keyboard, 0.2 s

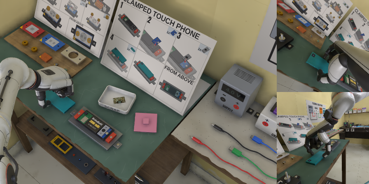R -306 1034 792, 0 100 -1, 64 1 77, 36, tips 22 26 164, 22 106 165, 9 62 106, -14 58 94, -30 55 85. Camera 1050, 0 78 62, 100 0 0

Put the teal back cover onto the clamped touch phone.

> f6 x1
